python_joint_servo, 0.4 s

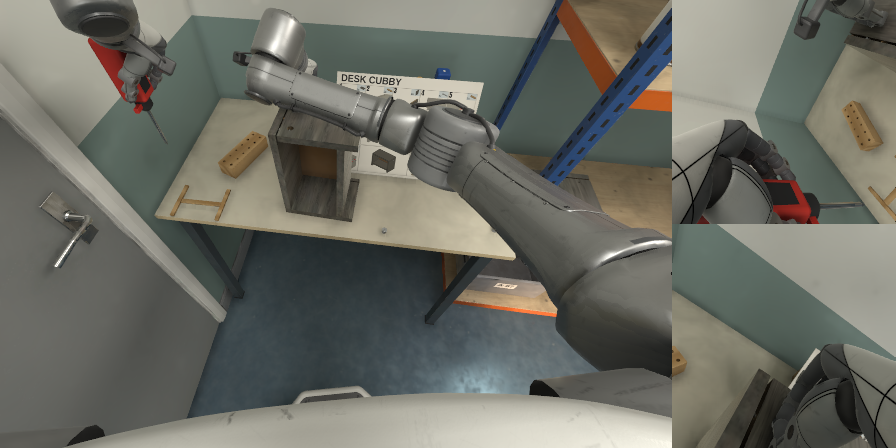R joints 70 11 -58 65 28 -87 78, 796 24 1104, 0 0 -100, 95 -31 0, 0, tips 19 44 122, 20 55 123, 7 48 72, -11 45 64. L joints 115 65 -114 102 -113 62 -135, 666 296 1250, 8 52 -85, -98 21 3, 36, tips 14 -24 134, 26 -76 136, 7 -76 135, -10 -74 131. Torso joints 887. Base. Head -5 56. Camera 128 -4 1573, 55 -5 -83, -9 -100 0
right.servo_j([1.218, 0.192, -1.005, 1.126, 0.481, -1.517, 1.362])
right.gripper.move(0.000)
right.move_thumb(0.019, 0.044, 0.122)
right.move_index(0.020, 0.055, 0.123)
right.move_middle(0.007, 0.048, 0.072)
right.move_ring(-0.011, 0.045, 0.064)
left.servo_j([2.014, 1.136, -1.982, 1.782, -1.966, 1.088, -2.364])
left.gripper.move(0.036)
left.move_thumb(0.014, -0.024, 0.134)
left.move_index(0.026, -0.076, 0.136)
left.move_middle(0.007, -0.076, 0.135)
left.move_ring(-0.010, -0.074, 0.131)
torso.move(0.887)
base.move(0.000, 0.000, 0.000)
head.move(-0.089, 0.976)

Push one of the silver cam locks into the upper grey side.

right.servo_j([1.219, 0.196, -1.001, 1.133, 0.485, -1.524, 1.357])
right.move_thumb(0.019, 0.047, 0.121)
right.move_index(0.020, 0.052, 0.122)
right.move_middle(0.007, 0.048, 0.070)
right.move_ring(-0.011, 0.046, 0.063)
left.servo_j([2.015, 1.136, -1.981, 1.781, -1.964, 1.089, -2.366])
left.gripper.move(0.020)
left.move_thumb(0.029, -0.075, 0.110)
left.move_index(0.022, -0.044, 0.123)
left.move_middle(0.006, -0.062, 0.131)
left.move_ring(-0.010, -0.066, 0.129)
